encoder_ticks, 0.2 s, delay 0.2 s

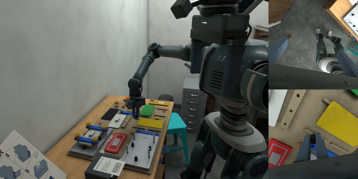R joints 88 62 -118 111 -102 63 -54, 386 -296 82, -1 0 -100, -96 -29 1, 12. L joints 152 60 -111 104 -52 115 -133, 331 301 525, 0 0 -100, 0 -100 0, 110. Torso joints 491. Base. Camera 549 628 649, -16 -91 -39, -98 18 -3
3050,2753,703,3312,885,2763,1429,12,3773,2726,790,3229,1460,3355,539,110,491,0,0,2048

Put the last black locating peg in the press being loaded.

3016,2606,738,3370,841,2797,1644,0,3773,2726,790,3230,1460,3355,539,110,492,0,0,2048
